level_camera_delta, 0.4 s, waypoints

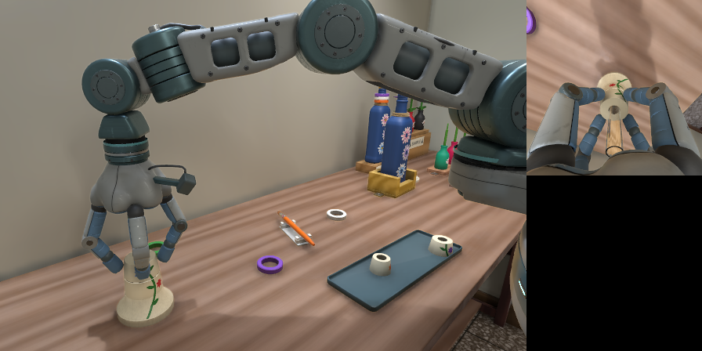R -194 282 462, 0 100 0, -91 0 -41, 50, tips 0 -34 158, 34 0 157, 0 35 158, -35 0 157. Base. Camera 379, 0 30 95, 100 0 0

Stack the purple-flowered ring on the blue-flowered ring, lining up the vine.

R510418503500500500509t500495499i505500500m500504499r495500500 B500500500
